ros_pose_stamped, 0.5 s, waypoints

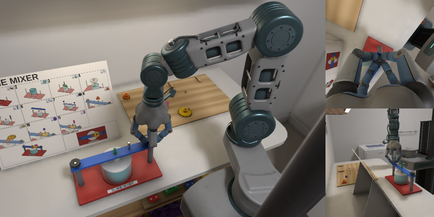R 342 211 137, 0 0 -100, -96 29 0, 22, tips 0 -20 157, 20 0 157, 0 21 157, -21 0 157. Base. Camera -136 425 736, 66 -34 -66, -41 -91 6
pose: {position: {x: 0.3420, y: 0.2111, z: 0.1366}, orientation: {x: -0.596, y: 0.803, z: 0.002, w: 0.000}}
gripper: {position: 0.0222}
thumb: {thumb_x: 0.0000, thumb_y: -0.0199, thumb_z: 0.1567}
index: {index_x: 0.0201, index_y: 0.0000, index_z: 0.1573}
middle: {middle_x: 0.0000, middle_y: 0.0212, middle_z: 0.1566}
ring: {ring_x: -0.0210, ring_y: 0.0000, ring_z: 0.1573}
base: {forward: 0.0000, left: 0.0000, turn_left: 0.000}

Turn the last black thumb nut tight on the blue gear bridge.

pose: {position: {x: 0.3417, y: 0.2110, z: 0.1375}, orientation: {x: -0.108, y: 0.994, z: 0.001, w: 0.002}}
gripper: {position: 0.0071}
thumb: {thumb_x: 0.0000, thumb_y: -0.0070, thumb_z: 0.1507}
index: {index_x: -0.0010, index_y: 0.0000, index_z: 0.1452}
middle: {middle_x: 0.0000, middle_y: 0.0023, middle_z: 0.1467}
ring: {ring_x: 0.0000, ring_y: 0.0000, ring_z: 0.1463}
